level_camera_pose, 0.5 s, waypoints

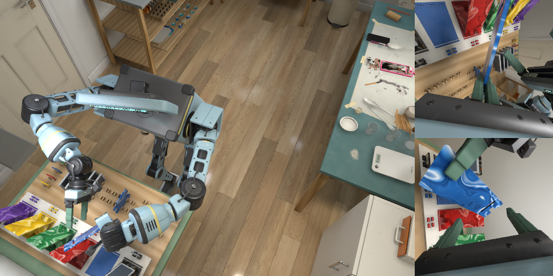R -502 1134 319, -6 51 -86, -6 -86 -51, 98. L -401 1163 314, -43 80 42, -44 -59 68, 5. Base. Camera 1417, -1 86 51, 100 1 0
R374783330494551414494414449098 L400791328457580542456441568005 B500500500

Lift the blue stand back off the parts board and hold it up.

R378791318511551415542420458098 L400791328457580542456441568000
